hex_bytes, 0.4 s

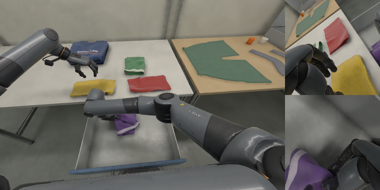R -170 635 304, 69 72 6, -72 70 -6, 0, tips 21 30 123, 24 49 124, 6 45 124, -13 48 121. L -310 419 477, 3 100 0, -96 3 -27, 42, tips 17 -18 124, 26 -76 125, 6 -76 125, -15 -76 121. Base. Head -5 52. Camera 1365, 0 79 61, 100 0 0

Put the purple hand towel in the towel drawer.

7FE90C7D97AF800805FFF8008008008008008008008008008008008008008008008008008008F1800800800800800800800800800800800800800800800800800
